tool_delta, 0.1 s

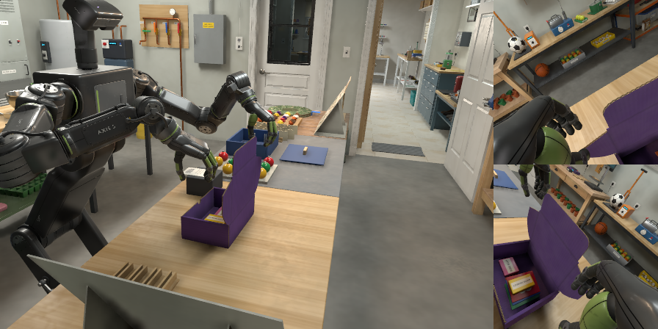R -128 372 929, 0 99 16, 97 -3 23, 48, tips 15 15 125, 21 78 126, 4 78 126, -12 79 122, -27 81 109. L 55 362 1220, -7 98 -20, -95 0 32, 29, tips 15 -25 124, 21 -69 126, 4 -69 125, -12 -69 122, -27 -71 109. Base. Camera 617, 1 34 94, 100 -3 0

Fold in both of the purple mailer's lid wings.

R504525500497504532488t500508500i500494500m500494500r500495500l500496500 L500500500500500500499t500499500i500500500m500500500r500499500l500500500 B500500500
